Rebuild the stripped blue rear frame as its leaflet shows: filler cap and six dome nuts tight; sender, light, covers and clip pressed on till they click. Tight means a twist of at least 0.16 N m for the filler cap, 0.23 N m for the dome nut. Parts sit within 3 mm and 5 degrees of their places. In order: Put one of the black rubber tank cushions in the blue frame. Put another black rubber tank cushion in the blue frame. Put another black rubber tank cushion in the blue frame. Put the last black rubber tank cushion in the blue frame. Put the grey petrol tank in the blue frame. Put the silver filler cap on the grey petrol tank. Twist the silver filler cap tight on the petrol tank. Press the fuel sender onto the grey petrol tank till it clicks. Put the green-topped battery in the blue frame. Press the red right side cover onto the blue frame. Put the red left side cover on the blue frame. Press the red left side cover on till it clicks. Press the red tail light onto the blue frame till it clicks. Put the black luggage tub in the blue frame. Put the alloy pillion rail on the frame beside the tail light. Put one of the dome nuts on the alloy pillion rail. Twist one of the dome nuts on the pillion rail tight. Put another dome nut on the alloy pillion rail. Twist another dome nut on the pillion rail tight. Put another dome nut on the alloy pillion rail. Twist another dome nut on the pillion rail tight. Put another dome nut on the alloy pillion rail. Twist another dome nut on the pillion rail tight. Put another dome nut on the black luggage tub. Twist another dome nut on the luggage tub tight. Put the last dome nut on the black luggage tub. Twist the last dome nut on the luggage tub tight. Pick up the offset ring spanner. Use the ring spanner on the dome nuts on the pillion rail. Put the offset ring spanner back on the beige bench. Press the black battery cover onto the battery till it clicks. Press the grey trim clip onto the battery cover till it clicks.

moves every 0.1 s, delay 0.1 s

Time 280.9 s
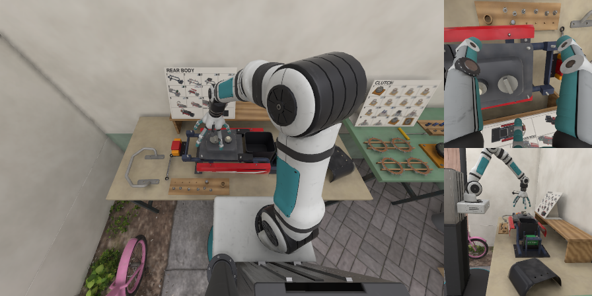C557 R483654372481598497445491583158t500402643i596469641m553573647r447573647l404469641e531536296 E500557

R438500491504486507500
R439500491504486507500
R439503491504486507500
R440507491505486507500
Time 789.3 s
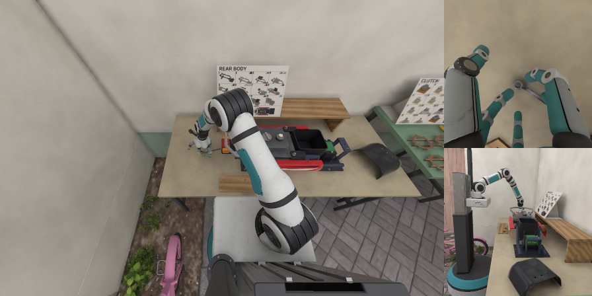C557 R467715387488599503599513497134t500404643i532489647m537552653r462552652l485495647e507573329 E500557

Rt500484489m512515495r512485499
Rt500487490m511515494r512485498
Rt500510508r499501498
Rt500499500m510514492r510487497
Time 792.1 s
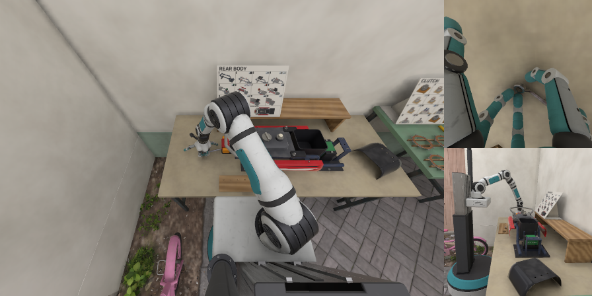C557 R467721385488599502599512497155t500377625i532489647m569595629r491513647l485495647e506577331 E500557

Rt500501501
Rt500501501
hold
R501499499t500499499
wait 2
R501500499497500499500
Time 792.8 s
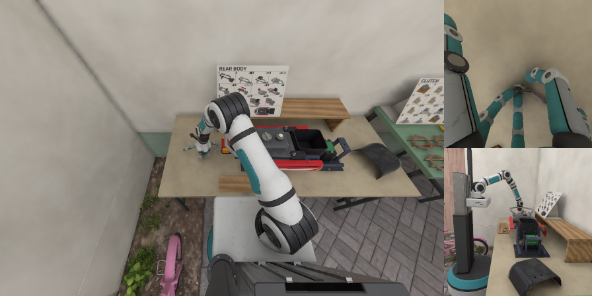C557 R467722385488599501599512497156t500376623i532489647m569595629r491513647l485495647e506577331 E500557

R501501499494500498500t500501500
hold
Rt500499500
hold
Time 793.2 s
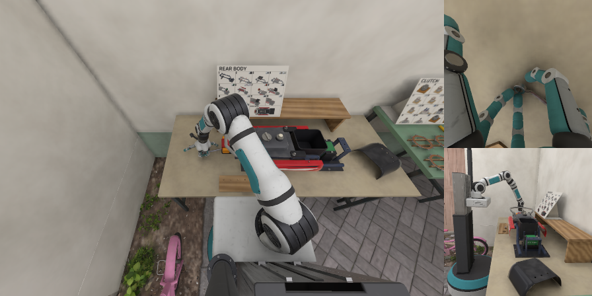C557 R467722384490599496599510496153t500380627i532489647m569595629r491513647l485495647e506580332 E500557

hold
Rt500501501i492503501
R501499499499500500500t500501501i493502501
Ri493502501
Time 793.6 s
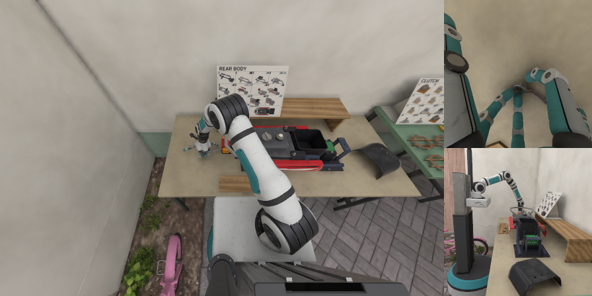C557 R467722384490599496599510496156t500376623i531490647m569595629r491513647l485495647e506580332 E500557

Rt500499499i490503499
hold
hold
Rt500501500i497501499
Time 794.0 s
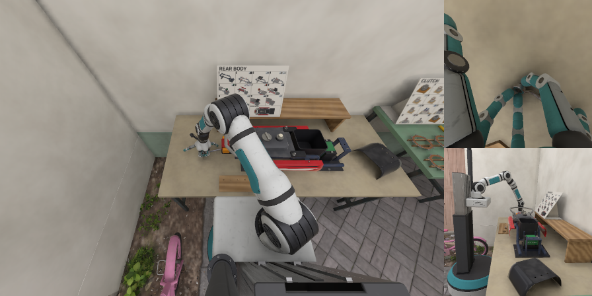C557 R467722384490599495599510496156t500376623i520494647m569595629r490513647l485495647e506580333 E500557

hold
Rt500499500
hold
hold
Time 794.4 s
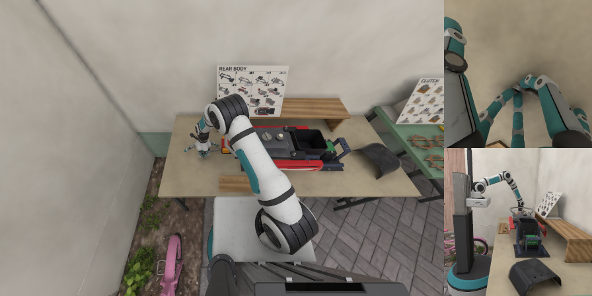C557 R467722384490599495599510496153t500379626i518494647m569595629r490513647l485495647e506580333 E500557

R501498499505500501500t500501501
R501498498510499502500t500501501
R501498496514499503500
R501498496516500504500t500499499i498501500
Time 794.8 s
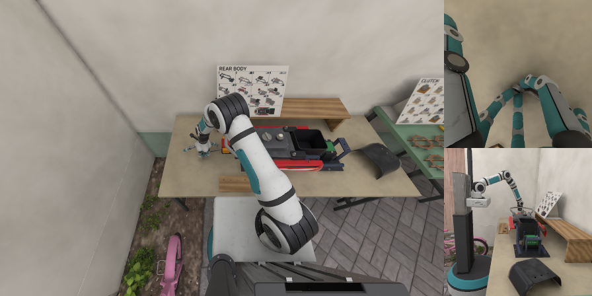C557 R467722384488599501599512497155t500376624i518494647m569595629r490513647l485495647e506577331 E500557

R501498496515500505500i498501499
R501498497513500504500i497501499
R502499498508500502500
Rt500501500i497501499r501499499
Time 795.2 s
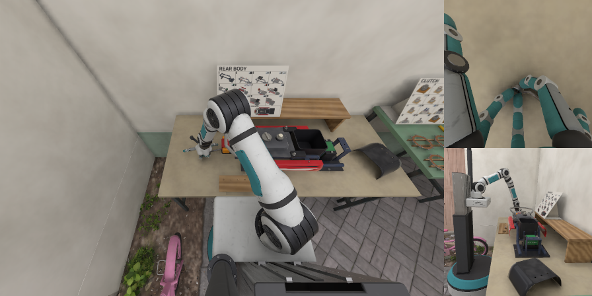C557 R467722384483596522598518500156t500376623i517494647m569595629r490513647l485495647e505572328 E500557

Rr502499499
Rt500499500i499500499
Ri494502499r503499499
Ri492503499
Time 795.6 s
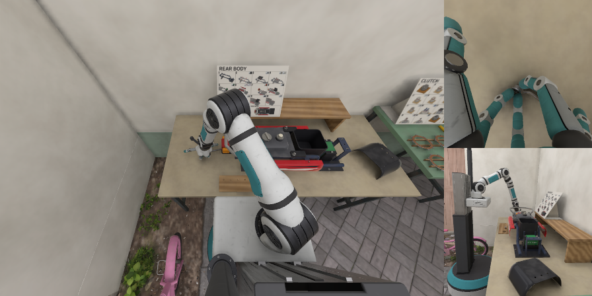C557 R467722384482595525598518501155t500377625i516495646m569595629r490513647l485495647e505572327 E500557

Rt500501501
R501499499t500501501i492503499r503499498
hold
Rt500499499i499500499
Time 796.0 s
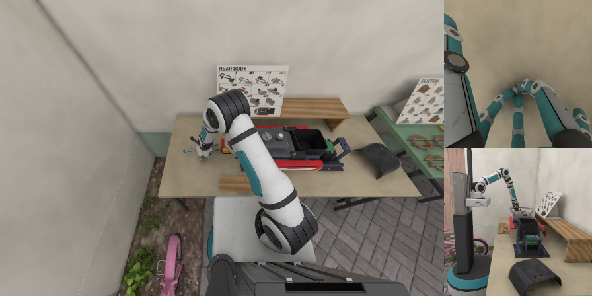C557 R467722384482595525598518501155t500376624i511497647m569595629r491513646l485495647e505572327 E500557

hold
hold
hold
hold
R502498497507500502500t500501501i503499500r499500502
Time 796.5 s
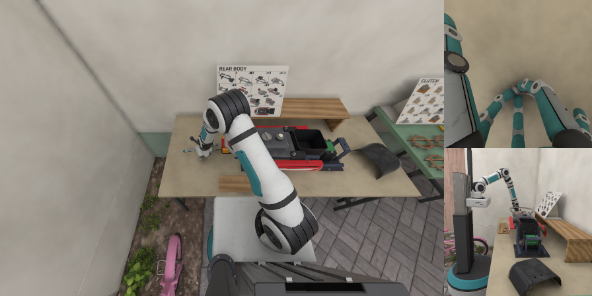C557 R467722384482595525598518501156t500376623i511497647m569595629r491513646l485495647e505572327 E500557

R502498496514500504500i505498500r498500502
R503498494516500505500i507497500r497500502
R503498495516500505500t500500499i503499500r499500500
R502499496516500505500i499500500r501500499
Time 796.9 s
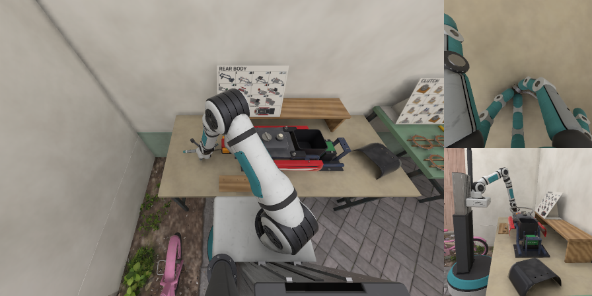C557 R468721383478590539597522504156t500376624i515495646m569595629r489513648l485495647e504571326 E500557

R502499497511500503500t500499499i497501500
Ri496501500
Ri495502500
Ri497501500
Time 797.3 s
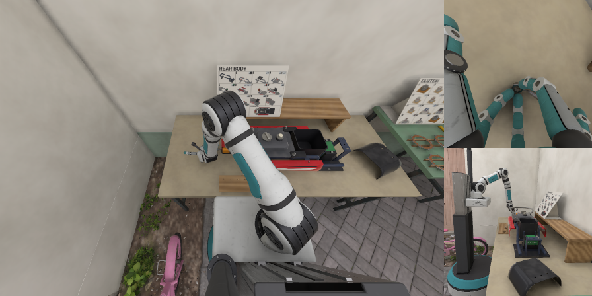C557 R468721382474581552596526507155t500376624i515495647m569595629r490513647l485495647e502572325 E500557

R501499499502500501500i497502499
R501499498505500503500i498502498
R501500496510500504500i498502497
R502500496514500506500i500501498
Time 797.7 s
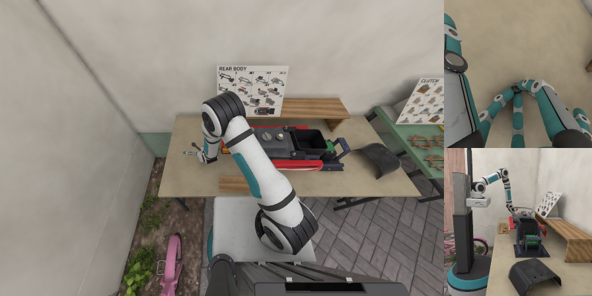C557 R468721382473579555596527508156t500376623i513496647m569595629r490513647l485495647e501573326 E500557

R502499497511500505500i502499499
R502499498504500502500i502498501
R501499498498500499500
R501500497494500497500
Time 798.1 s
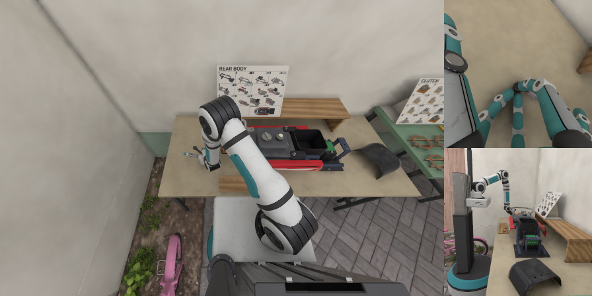C557 R468721382469570564594531512156t500376623i513496645m569595629r490513647l485495647e499576326 E500557

R501499497492499497500i500500501
R501499497491499497500
R502499496492500497500
R502499495494500497500
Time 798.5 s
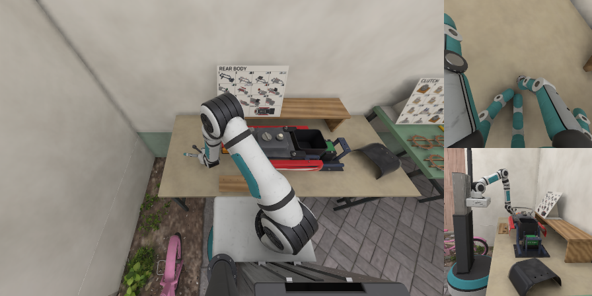C557 R468721380472578556596528510156t500376623i514495647m569595629r490513647l485495647e501573325 E500557

R502498495495500498500
R502499494495500499500
R503499494495500499500
R503499495495500498500
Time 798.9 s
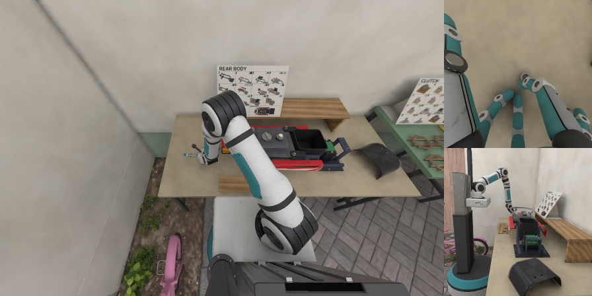C557 R469721378474582550596526508156t500376623i514495647m569595629r490513647l485495647e502571325 E500557

R502499495495500498500
R501499495495500498500
R502499495496500498500
R502499495496500499500
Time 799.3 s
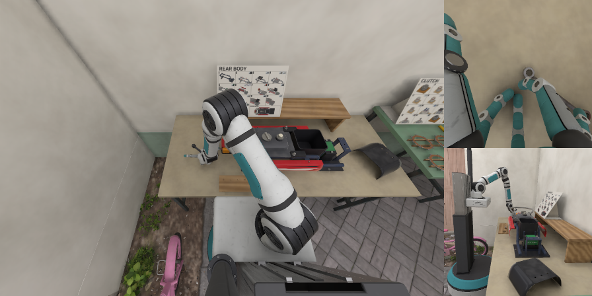C557 R470722376476587544597524506156t500376623i514495647m569595629r490513647l485495647e502570324 E500557

R502499494496500499500
R502499494496500499500
R502499495
R502499498499500499500
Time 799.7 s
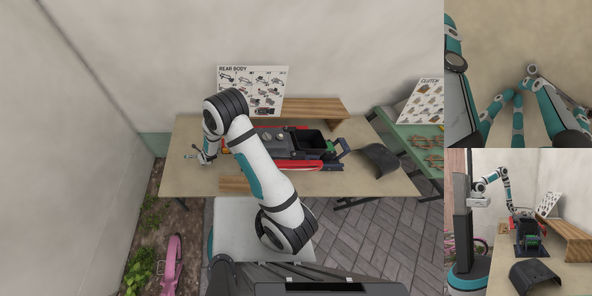C557 R470722374478590539597522504156t500376623i514495647m569595629r490513647l485495647e503569324 E500557

hold
hold
R498494505494500499500
R496490511487501497500
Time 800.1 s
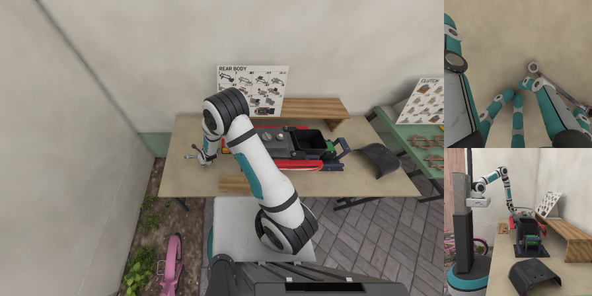C557 R470722374479590538598521504156t500376623i514495647m569595629r490513647l485495647e503568323 E500557

R495488517484501496500
R495489520484500496500
R494492522484500497500
R495495522486500497500
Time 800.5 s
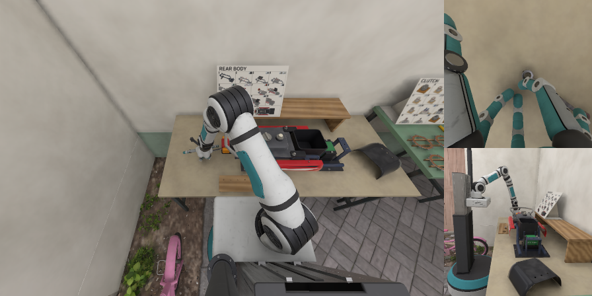C557 R468718380484597519599517500156t500376623i514495647m569595629r490513647l485495647e506568326 E500557

R496499517490500498500
R498501511495500499500
R499501505
hold
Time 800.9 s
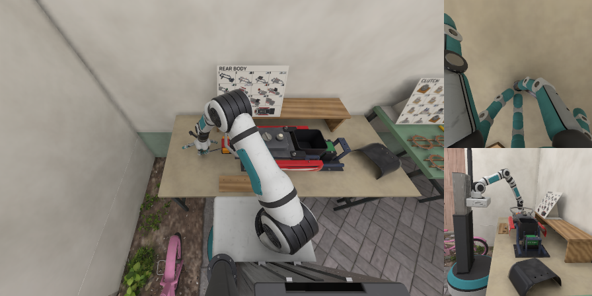C557 R466718387487599503599513497156t500376623i514495647m569595629r490513647l485495647e507575330 E500557

hold
hold
Ri508498500
hold
Ri507498500
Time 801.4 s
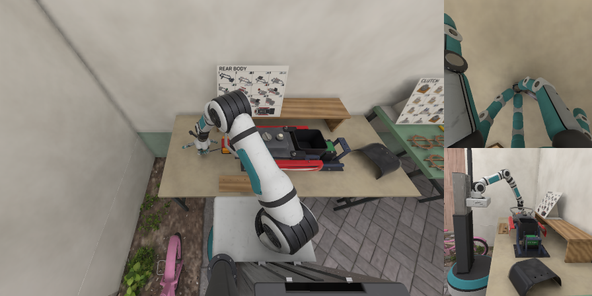C557 R466718387487599503599513497156t500376623i515495647m569595629r490513647l485495647e507575331 E500557

Ri507497499
Ri508497499
Ri509497500
Ri509497501
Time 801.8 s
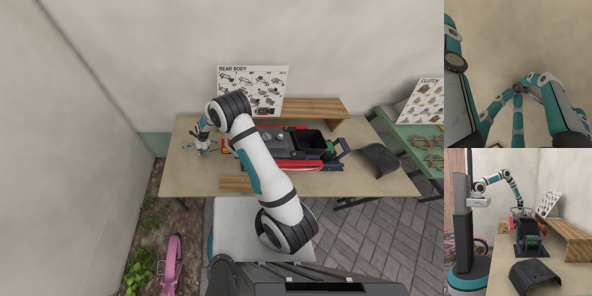C557 R466718387487599503599513497156t500376623i524492646m569595629r490513647l485495647e507575331 E500557

hold
hold
R501500500
R501502500
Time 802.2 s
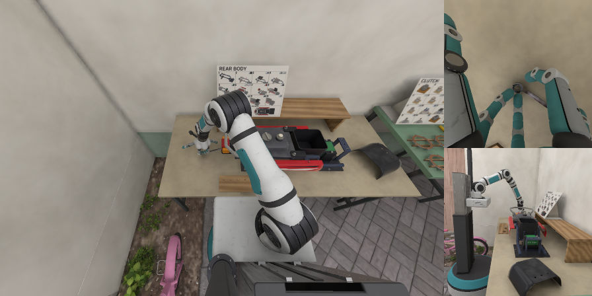C557 R466718387487599503599513497156t500376623i533489647m569595629r490513647l485495647e507576331 E500557

R501503498
R502503495
R502503494
R502503495499500499500
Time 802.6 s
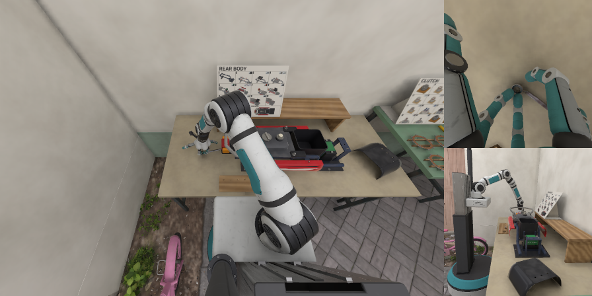C557 R466719387487599504599513497156t500376623i533489647m569595629r490513646l485495647e506576331 E500557

R502503495
R502503495499500499500
R502502496498500500500
R501502498497500499500
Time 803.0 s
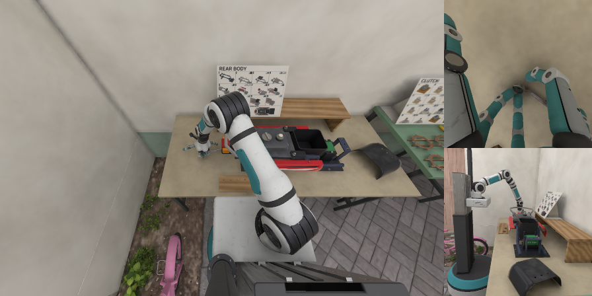C557 R467721385488599502599512497156t500376623i533489647m569595629r490513647l485495647e506577331 E500557

R501502499496500499500
R501501499495500499500
hold
hold
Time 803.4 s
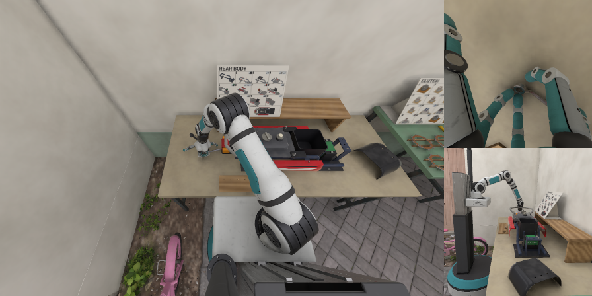C557 R467722384489599496599511496156t500376623i533489647m569595629r490513647l485495647e506579332 E500557

hold
Ri493503501
hold
Ri493502501
Ri491503500
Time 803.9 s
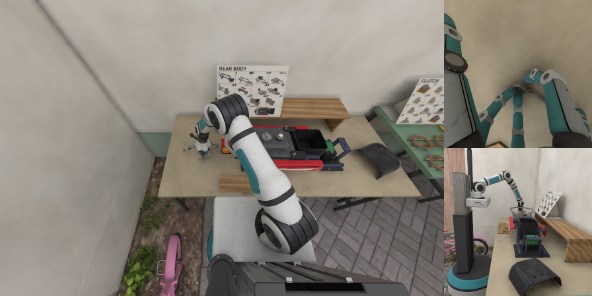C557 R467722384489599496599510496156t500375623i529491648m569595629r490513647l485495647e506580332 E500557

Ri490503499
hold
hold
hold
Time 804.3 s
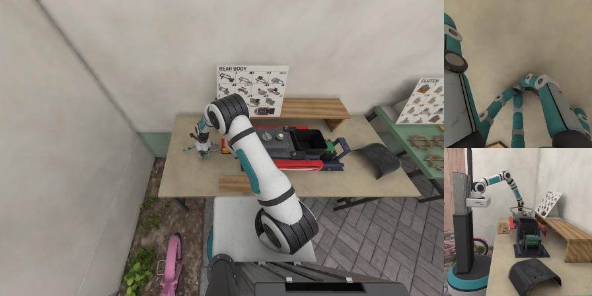C557 R467722384489599496599510496156t500375623i519494647m569595629r490513647l485495647e506580332 E500557

hold
hold
R501499499505500501500
R501499498510500502500
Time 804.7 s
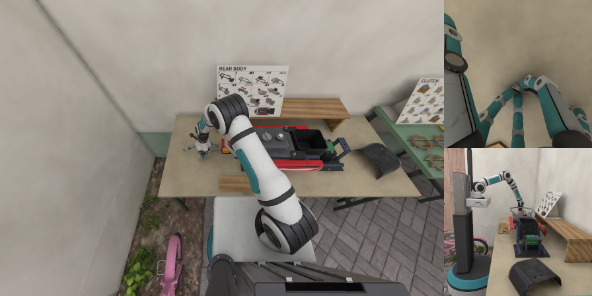C557 R467722384489599496599511496156t500375623i518494647m569595629r490513647l485495647e506579332 E500557

R501498497513500504500
R501498497515500504500
R502498496515500504500
R501498496514500504500i499500499
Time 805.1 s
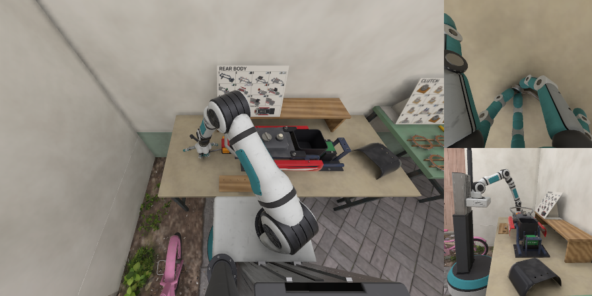C557 R467722384485598516599516499156t500375623i518494647m569595629r490513647l485495647e505573328 E500557

Ri499500498r501499500
R501498499503500501500
hold
Rr502499499
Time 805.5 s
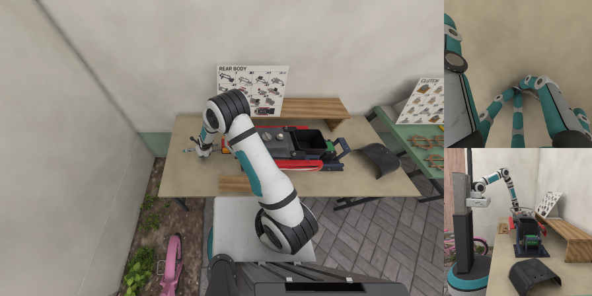C557 R467722384482595525598519500156t500375623i517494646m569595629r490513647l485495647e505572327 E500557

Ri493503500
Rr501499498
Ri493503500
Ri493503499
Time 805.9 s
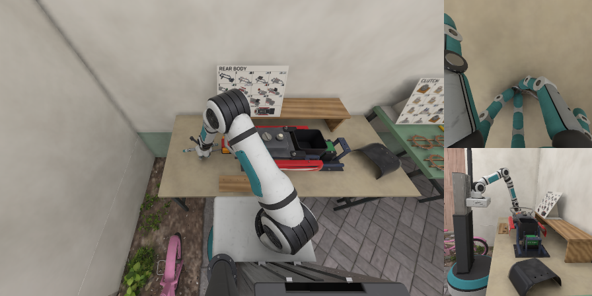C557 R467721384482595525598519500156t500375623i515495647m569595629r491513647l485495647e505572327 E500557

Ri493503499
Ri493503497r500498500l500499500
Ri493503496r500498501
Ri497502497r501498502l501498499
